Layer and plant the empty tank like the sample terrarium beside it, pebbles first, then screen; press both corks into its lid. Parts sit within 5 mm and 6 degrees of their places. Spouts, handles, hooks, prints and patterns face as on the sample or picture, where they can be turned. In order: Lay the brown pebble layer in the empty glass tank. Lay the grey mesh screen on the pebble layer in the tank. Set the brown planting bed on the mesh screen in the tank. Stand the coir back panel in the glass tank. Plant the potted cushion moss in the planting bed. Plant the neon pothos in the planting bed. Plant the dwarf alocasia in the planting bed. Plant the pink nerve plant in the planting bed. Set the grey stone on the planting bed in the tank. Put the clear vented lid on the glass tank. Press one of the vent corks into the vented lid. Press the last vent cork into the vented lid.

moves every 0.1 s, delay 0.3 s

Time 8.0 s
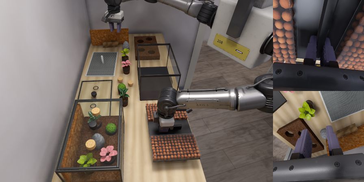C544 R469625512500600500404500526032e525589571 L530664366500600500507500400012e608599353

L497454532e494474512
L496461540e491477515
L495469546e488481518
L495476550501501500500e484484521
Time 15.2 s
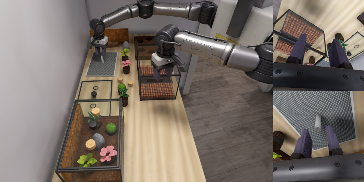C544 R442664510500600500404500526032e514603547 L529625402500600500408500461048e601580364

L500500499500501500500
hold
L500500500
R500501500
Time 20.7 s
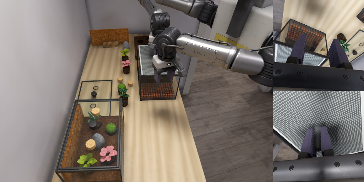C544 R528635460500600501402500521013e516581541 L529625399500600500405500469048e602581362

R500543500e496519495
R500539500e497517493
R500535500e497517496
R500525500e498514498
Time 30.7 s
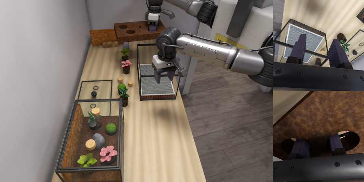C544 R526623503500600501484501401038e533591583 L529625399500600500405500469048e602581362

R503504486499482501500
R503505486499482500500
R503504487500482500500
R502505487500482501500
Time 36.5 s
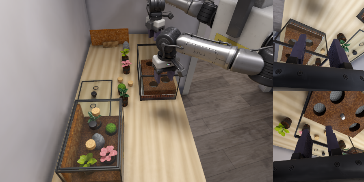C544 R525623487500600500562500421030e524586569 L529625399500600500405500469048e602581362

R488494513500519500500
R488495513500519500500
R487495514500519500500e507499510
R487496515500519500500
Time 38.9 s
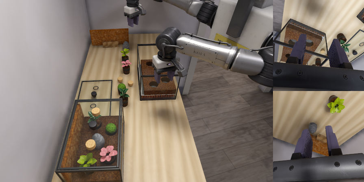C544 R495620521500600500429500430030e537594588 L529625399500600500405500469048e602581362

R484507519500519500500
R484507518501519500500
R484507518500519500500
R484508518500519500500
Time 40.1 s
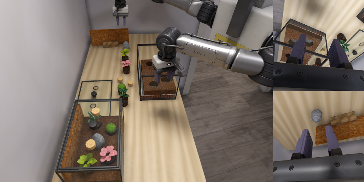C544 R475629543500600500400500505030e540597591 L529625399500600500405500469048e602581362

R487508515500519501500
R487509515500519501500
R487509515500519500500
R487508514500519500500e497497496
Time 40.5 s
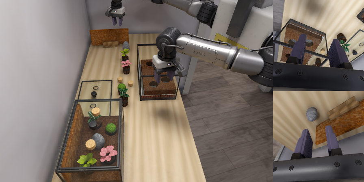C544 R467633552500600500407500537030e539598590 L529625399500600500405500469048e602581362

R488508513500519500500
R488507513500519500500
R489508513500519500500
R490507512500519501500
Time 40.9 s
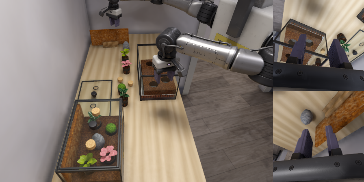C544 R462637557500600500420500560030e537598589 L529625399500600500405500469048e602581362

R490507511501519500500
R490507510501519500500
R491507510500519500500
R492507510500519500500
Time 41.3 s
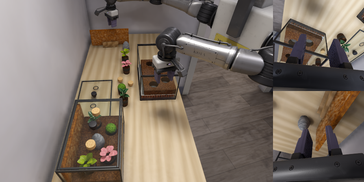C544 R458640563500600500441500581030e536598587 L529625399500600500405500469048e602581362

R491506510500519501500
R491506510500518501500
R492506509500515500500
R494505507500511500500
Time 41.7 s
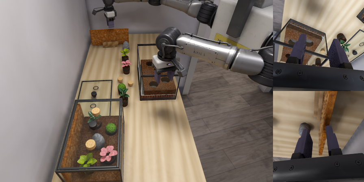C544 R453643567501600500467500594030e533598584 L529625399500600500405500469048e602581362

R497503504500506500500
Re500497499
hold
hold
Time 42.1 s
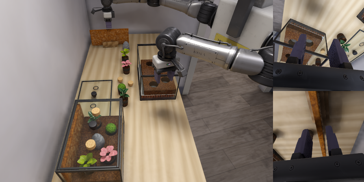C544 R450646571500600500489500599030e531599582 L529625399500600500405500469048e602581362

R500507499
R500514499500499500490
R500515499
R500511499
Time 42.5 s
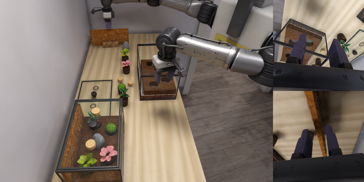C544 R450646572500600500491500600030e531598581 L529625399500600500405500469048e602581362

R500506500
hold
hold
R500500500500500500480
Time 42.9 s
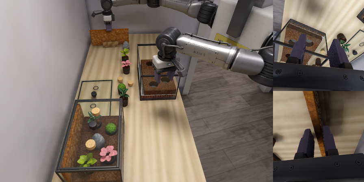C544 R450652571500600500490500600020e531600581 L529625399500600500405500469048e602581362

hold
hold
hold
R500498500
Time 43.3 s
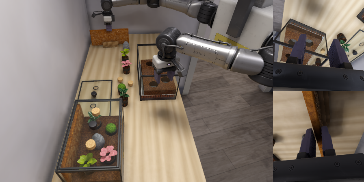C544 R450652571500600500490500600012e531600581 L529625399500600500405500469048e602581362

R500486500
R500472499
R500458498500499500500
R502450495501496500500
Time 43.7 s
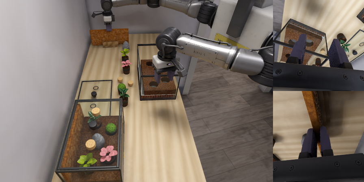C544 R450652571500600500490500600011e531600581 L529625399500600500405500469048e602581362

R508452486501491500500e502483501
R513458476501485500500
R517464468501482500500
R520470462501482500500
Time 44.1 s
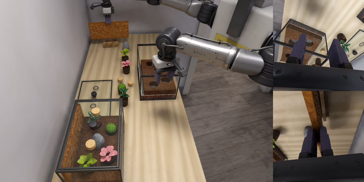C544 R450635570500600500487500599011e531596581 L529625399500600500405500469048e602581362

R522475458500482500500
R523478456500482500500
R525481454500483500500e498490496
R525484452500483500500
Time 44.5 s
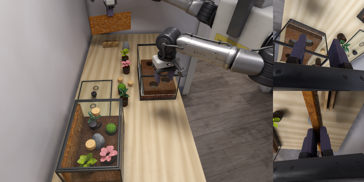C544 R459617555499600502460498592011e533590583 L529625399500600500405500469048e602581362

R525486451500484500500
R525488451501485500500
R526490451501485500500
R526492451500485500500
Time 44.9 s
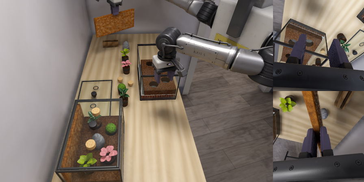C544 R468610537498600502440497580011e533587582 L529625399500600500405500469048e602581362

R526493450500485500500e491487481
R526493450500485500500e490484477
R525494450500484500500
R526496450500484500500
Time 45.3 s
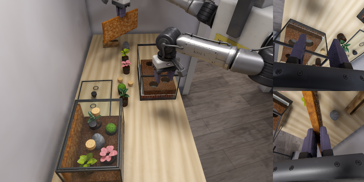C544 R480605516496600503424495564011e529584576 L529625399500600500405500469048e602581362

R526498450500484500500
R526498451500483500500e490488469
R525499452500482500500e491489468
R523500454500481501500e492491468
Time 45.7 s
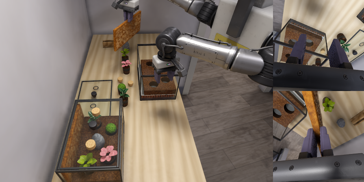C544 R493602491495600503409494542011e523577562 L529625399500600500405500469048e602581362

R521503459500481501500e493494470
R519505465500482501500e495495474
R515507473500486500500
R510509481499490500500
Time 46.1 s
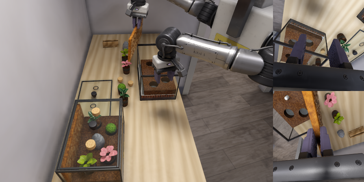C544 R502602473493600502402493518011e521574550 L529625399500600500405500469048e602581362

R505506490
R501501497500498500500
hold
hold
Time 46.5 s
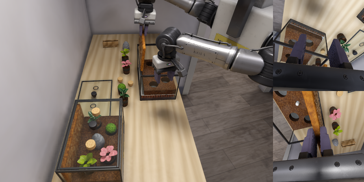C544 R509605460492600500400492496011e518573541 L529625399500600500405500469048e602581362

R500507500
R499516501
R499525501
R499531500
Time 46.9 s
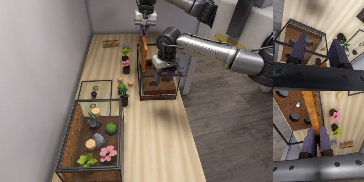C544 R509606460492600500400492495011e518573540 L529625399500600500405500469048e602581362

R500536500e496514501
R500539500e497513502
R500537500
R500532501
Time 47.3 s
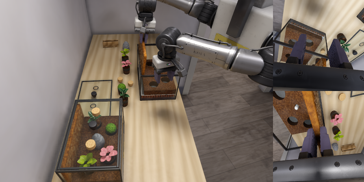C544 R509616460493600500400493495011e517578541 L529625399500600500405500469048e602581362

R500525500
R500521500
R500518500
R500516500
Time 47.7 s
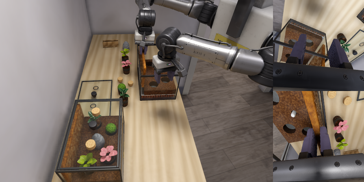C544 R509632460493600500400493495011e515584542 L529625399500600500405500469048e602581362

R501514500
R501511500
R500507500
R500503500
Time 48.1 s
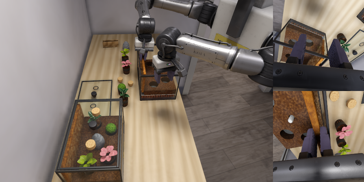C544 R509640460493600500400493495011e515588541 L529625399500600500405500469048e602581362

R500501500
hold
hold
hold
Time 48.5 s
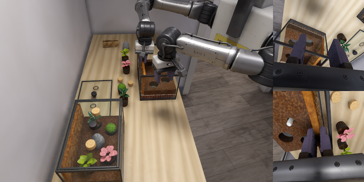C544 R509644460493600500400493495011e514590541 L529625399500600500405500469048e602581362

R500500500500499500510
R500500500500499500505
hold
hold
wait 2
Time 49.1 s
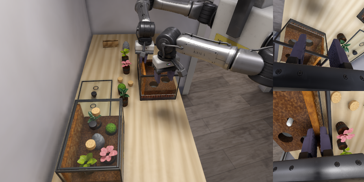C544 R509644460492600500400492494012e514590541 L529625399500600500405500469048e602581362

R499492500
R500479500e502487500
R499469499500500500540
R497465497500499500540
